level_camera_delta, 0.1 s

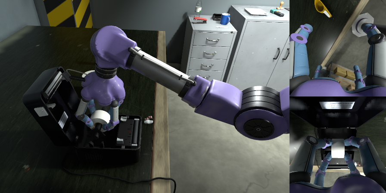R -143 477 501, -21 98 1, 72 14 68, 53, tips 0 -36 178, 37 2 178, 2 36 178, -36 -1 178. L -46 212 -288, 0 100 0, 31 0 95, 195, tips 0 110 179, 110 0 179, 0 -110 179, -110 0 179. Camera 611, 1 61 80, 100 -2 0

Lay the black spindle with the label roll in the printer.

R499506500500500500485t501512495i481487492m488484493r516512493 L500500500
